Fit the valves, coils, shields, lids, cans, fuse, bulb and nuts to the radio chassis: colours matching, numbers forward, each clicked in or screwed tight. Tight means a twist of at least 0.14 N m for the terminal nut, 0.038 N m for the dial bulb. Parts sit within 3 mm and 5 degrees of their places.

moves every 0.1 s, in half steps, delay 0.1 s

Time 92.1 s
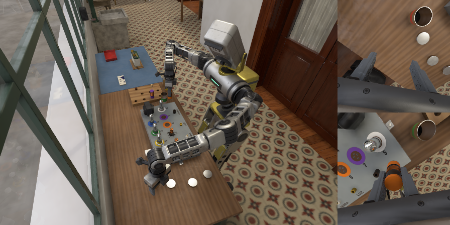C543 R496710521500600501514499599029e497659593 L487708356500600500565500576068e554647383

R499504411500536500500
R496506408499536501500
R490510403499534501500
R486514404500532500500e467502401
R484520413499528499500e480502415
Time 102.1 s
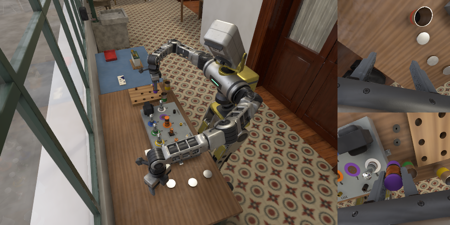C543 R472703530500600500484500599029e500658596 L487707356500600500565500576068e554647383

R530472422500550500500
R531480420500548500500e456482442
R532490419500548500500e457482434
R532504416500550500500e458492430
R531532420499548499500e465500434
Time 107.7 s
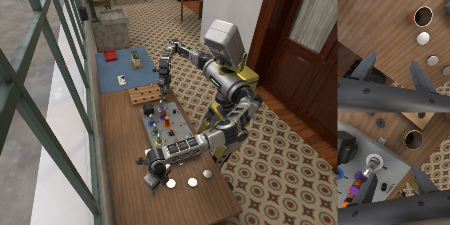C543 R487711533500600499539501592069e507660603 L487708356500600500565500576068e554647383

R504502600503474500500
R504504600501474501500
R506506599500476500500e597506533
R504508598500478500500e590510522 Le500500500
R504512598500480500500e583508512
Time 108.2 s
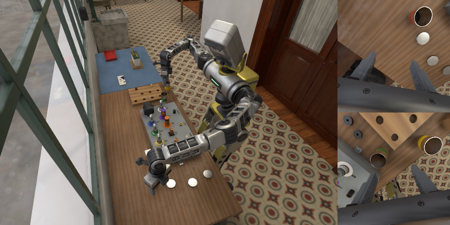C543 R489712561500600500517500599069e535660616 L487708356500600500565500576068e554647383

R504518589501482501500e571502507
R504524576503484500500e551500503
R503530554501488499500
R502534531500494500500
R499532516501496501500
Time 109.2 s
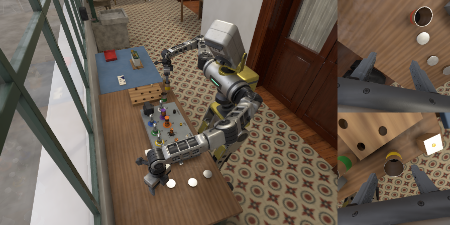C543 R490723585500600500500500600069e553660618 L487708356500600500565500576068e554647383

R500500500
R500506500
R500520500
R500534500
R501546501e493504502
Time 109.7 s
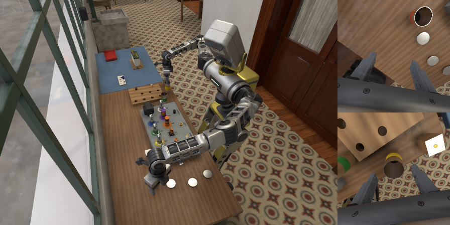C543 R490728585500600500500500600069e553660618 L487708356500600500565500576068e554647383

R500548500
R500542500
R500530500
R500516500
R500506500
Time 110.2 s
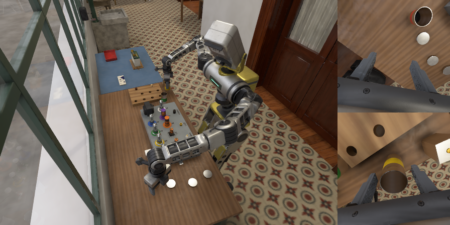C543 R490737585500600500500500600069e550660618 L487707356500600500565500576068e554647383

hold
hold
R500500500500500500460
R500500500500500500460
R500500500500500500460
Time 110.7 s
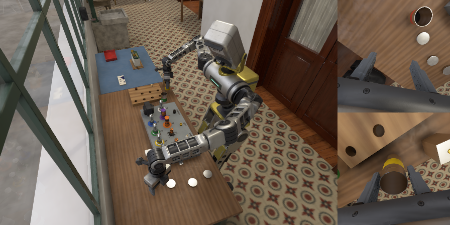C543 R490738585500600500500500600045e550660618 L487708356500600500565500576068e554647383

R500500500500500500490
R500500500500500500490
R500500500500500500490
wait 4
R501482499
R500462494500498500500
R499440486500496500500
R497424473499494499500e499506499
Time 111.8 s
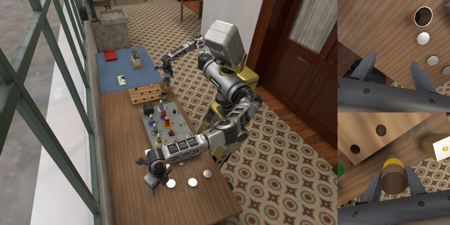C543 R490732584500600500499500600045e551660618 L487708356500600500565500576068e554647383

R497420455499492499500e482510500
R496424438500488500500e462506498
R496434424500488500500e440502495
R494444414500488500500e423498490
R494452411500488500500
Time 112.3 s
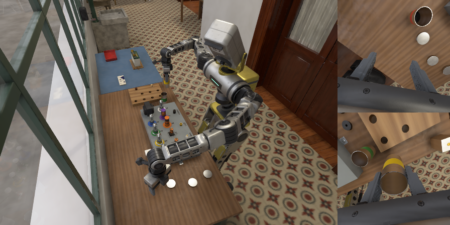C543 R489710566500600500488500599045e539661617 L487708356500600500565500576068e554647383

R493458408499488499500
R493466403499486499500
R493470400500486500500
R494474401500486500500
R493476400499486499500e406478435
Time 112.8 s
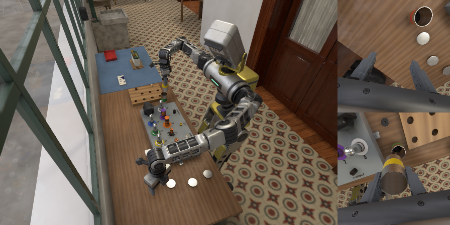C543 R487700539500600501475499597045e511658606 L487708356500600500565500576068e554647383

R493480400499484499500e411478426
R493482400499484501500e419478417
R494484398499486501500
R493486397500486500500
R493488397499484499500
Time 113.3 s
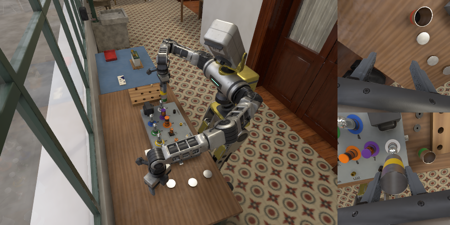C543 R485695511500600501462499592045e489652581 L487708356500600500565500576068e554647383

R494488398497484500500
R493486400499486501500
R493486400499486501500
R494488398500486500500
R493488397500486500500
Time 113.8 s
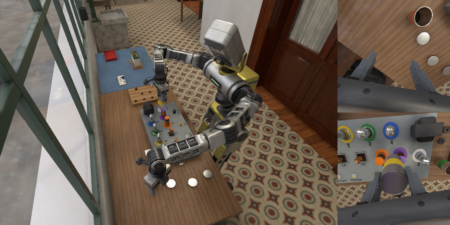C543 R484692483500600501449500586045e480649553 L487708356500600500565500576068e554647383

R491490399499488501500
R493492400499488501500
R494496398497488500500
R493500400497490500500
R492506410499490501500
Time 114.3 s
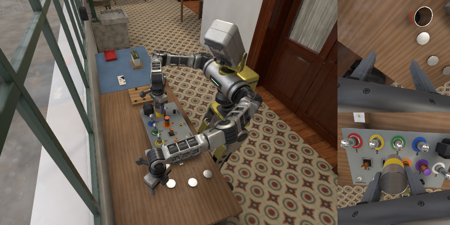C543 R482690454501600500440500580045e482647525 L487708356500600500565500576068e554647383

R493514424499492501500
R494522447499494501500
R495528469
R496528486
R498524496
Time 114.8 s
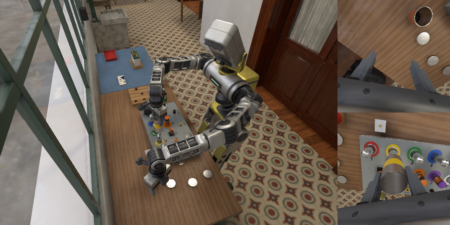C543 R481695441500600500436500577045e486649513 L487708356500600500565500576068e554647383

R500514500
hold
hold
R500510500
R500524500
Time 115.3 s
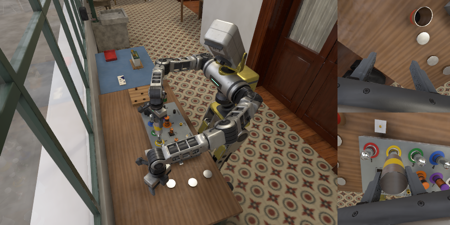C543 R481698441500600500436500577045e486651513 L487708356500600500565500576068e554647383

R500536503
R500544503
R500548500
R500550500
R500550500
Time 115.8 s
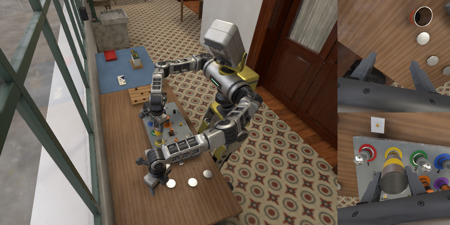C543 R481709441500600500436500577045e485656513 L487708356500600500565500576068e554647383

R500546500
R500536500
R501528499
R501522499
R500518500
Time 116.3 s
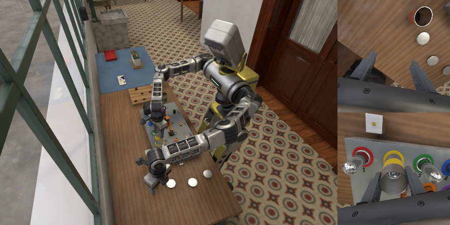C543 R481720441500600500436500577045e485662513 L487708356500600500565500576068e554647383

R499516501
R500514500
R500516500
R500522500
R500528500
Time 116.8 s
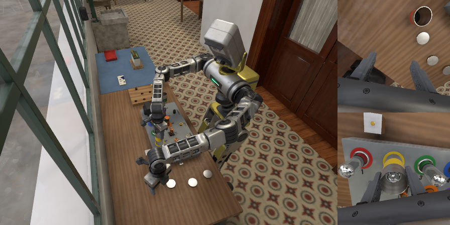C543 R481722441499600500436500577045e485663513 L488707356500600500565500576068e554647383

R499534501
R499534501
hold
R500532503503498497500
hold
hold
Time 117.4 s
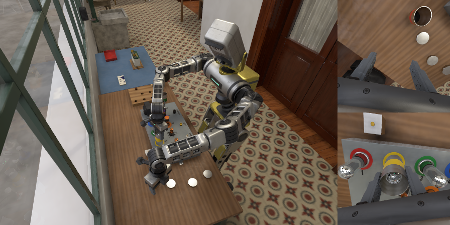C543 R481723441499600499436500577045e485664513 L488707356500600500565500576068e554647383

R499518501
R499506501
R499500501
R499496501
R499494501
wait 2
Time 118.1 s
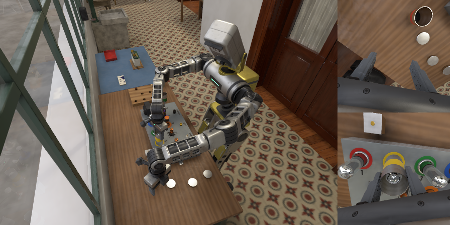C543 R481723441500600500436500577045e485664513 L487708356500600500565500576068e554647383

hold
hold
R499496501501500499523
hold
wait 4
R501488499
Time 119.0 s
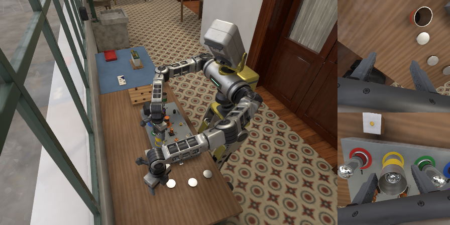C543 R481722441500600500436500577068e485663513 L487708356500600500565500576068e554647383

R501466499
R501444511
R500430530500498500500
R502438555500494500500
R503462581500494500500
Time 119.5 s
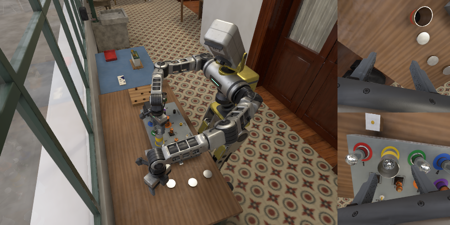C543 R481709445500600500435500576068e484658516 L487708356500600500565500576068e554647383

R503484599500492500500
R503494605501490499500e483492603
R505500606501490499500
R505504606501490499500
R503506605501490499500
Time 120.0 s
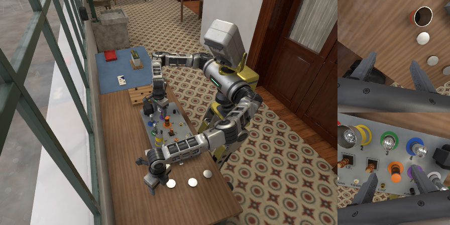C543 R482706473500600500429500570068e479654542 L487708356500600500565500576068e554647383

R503508605501490499500
R505510606500488500500
R505510606500488500500
R503508605501490499500
R503508605501490499500
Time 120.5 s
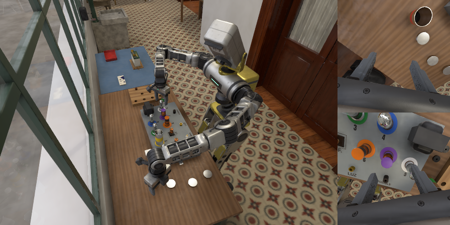C543 R483708502500600499422500562068e484657572 L487708356500600500565500576068e554647383

R503510605501490499500
R503512605501490499500
R503514602501490501500
R503518602501490501500
R504524595501492499500
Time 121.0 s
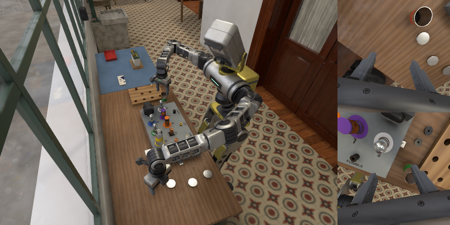C543 R484712534500600500416500554068e507660602 L487708356500600500565500576068e554647383

R503528583501494499500
R501532562500496500500
R501536535500496500500
R501534517
R500530506
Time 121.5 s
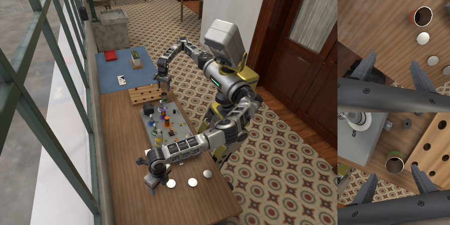C543 R484720548500600500413501550068e520660611 L487708356500600500565500576068e554647383

R499520501
hold
hold
hold
R500514500
R500528500
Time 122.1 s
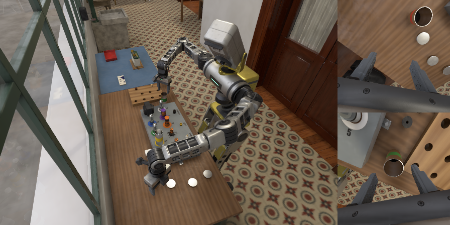C543 R484723549500600500413500550068e520660611 L487708356500600500565500576068e554647383

R500540500
R500548500
R501546499
R501538499
R500524500
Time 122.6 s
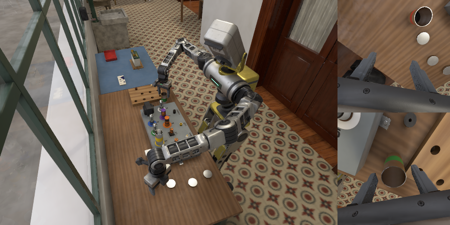C543 R484735548501600500413501550068e518662609 L487708356500600500565500576068e554647383

R499510501
hold
hold
R500500500500500500460
R500500500500500500460
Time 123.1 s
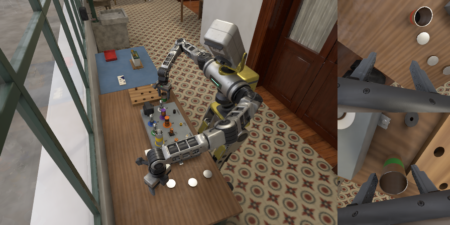C543 R484737549500600500413500550067e517662609 L487708356500600500565500576068e554647383

R500500500500500500460
R501500499500500500490
R501500499500500500490
R500500500500500500490
hold
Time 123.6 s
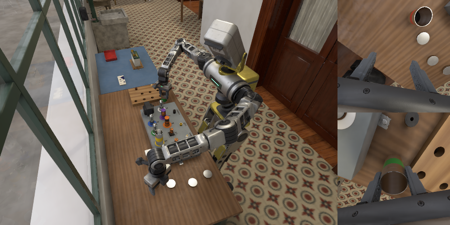C543 R484737549500600500413500550045e517662609 L487708356500600500565500576068e554647383

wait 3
R500484500
R500462497
R500438494
R498420490
R497410479
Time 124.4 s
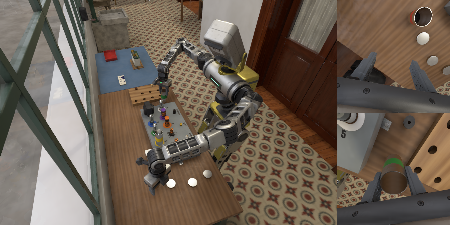C543 R484727548500600500413500550045e519661610 L487708356500600500565500576068e554647383

R495408466
R494412452
R494420441e440482460 Le500502500
R490430430
R488440420
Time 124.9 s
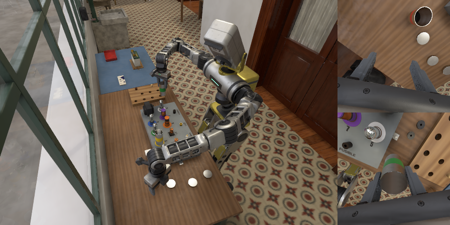C543 R483703535500600500413500550045e509659604 L487708356500600500565500576068e554647383

R489454413
R489462407
R487472403
R487480400
R487486400
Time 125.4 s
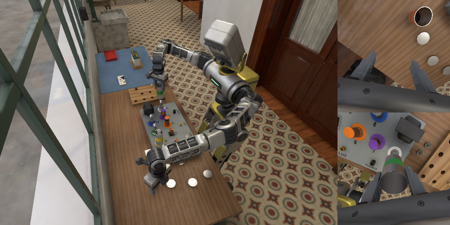C543 R479691507501600501414500550045e487651577 L487708356500600500565500576068e554647383

R487488400
R489492399e473478407
R489494399e480482405
R487498400
R487502403
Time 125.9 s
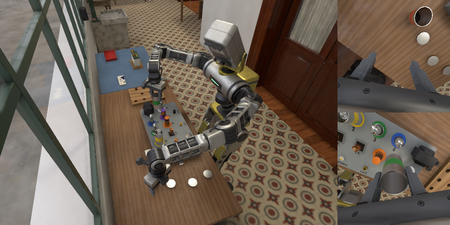C543 R476689479501600501414500550045e480647550 L487708356500600500565500576068e554647383

R489510413
R490516427
R493524448
R495528469
R496528486
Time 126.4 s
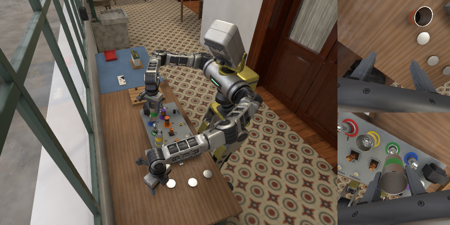C543 R474694461500600500413500550045e480649533 L487708356500600500565500576068e554647383

R498522496
R500512500
hold
hold
hold
R501512501
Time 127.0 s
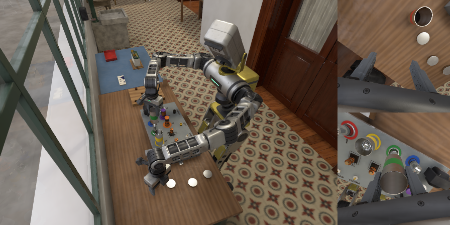C543 R474697461500600500413500550045e480650532 L487708356500600500565500576068e554647383

R501526501
R501536501
R499542501
R499550501
R500552500
